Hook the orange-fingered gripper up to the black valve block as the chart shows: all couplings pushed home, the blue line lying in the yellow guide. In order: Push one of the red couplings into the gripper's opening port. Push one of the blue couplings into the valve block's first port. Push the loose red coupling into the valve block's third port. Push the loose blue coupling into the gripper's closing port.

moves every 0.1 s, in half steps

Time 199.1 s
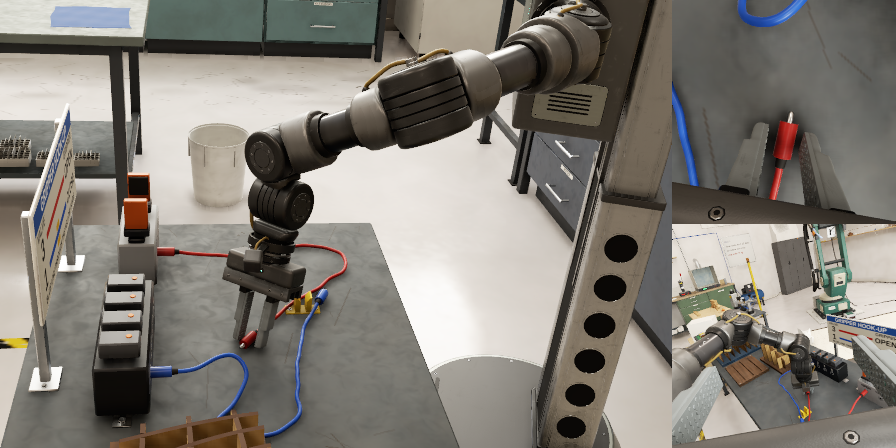C529 R540560618457507410410497543110e551550742 L480692498484594470411500546028e533591493

L500500500
L500500500500500500472
hold
hold
hold
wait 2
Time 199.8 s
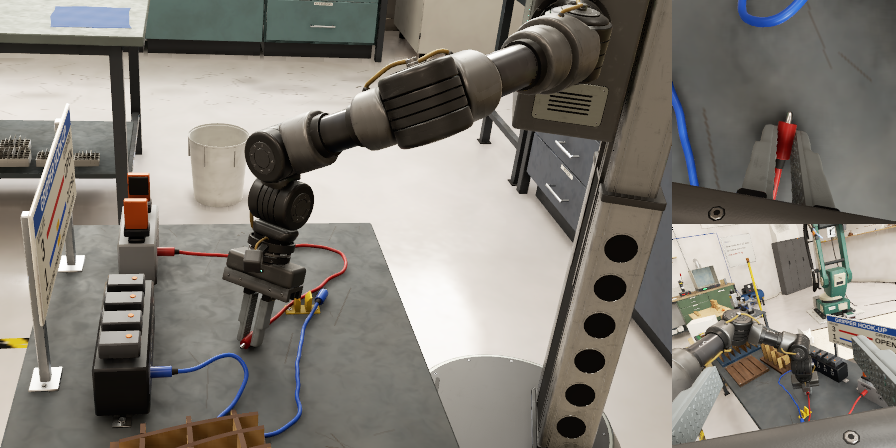C529 R540560618457507410410497543110e551550742 L480692498484594470411500546013e533591493

L496474498497506502500
L494448495494516505500
L488432491492532506500
L485436486491548504500
L480454483494556505500
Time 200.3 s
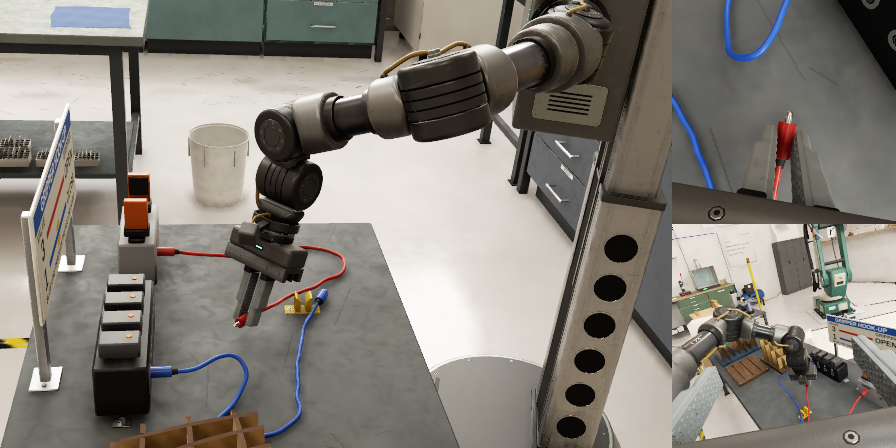C529 R540560618457507410410497543110e551550742 L478680497475592469423500564013e539586488

L478476484496558505500
L479494485498558504500
L476500488500560503500
L469508485500560503500
L462516486500554503500
